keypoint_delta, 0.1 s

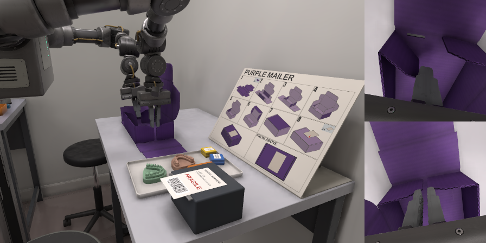R -100 259 817, 0 100 0, -92 0 -40, 9. L -190 269 976, 17 97 -20, 92 -9 37, 0. Base. Camera 330, 0 29 96, 100 0 0

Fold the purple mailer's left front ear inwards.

R501509499504500502496500499 L500471506503499504501501511 B500500500
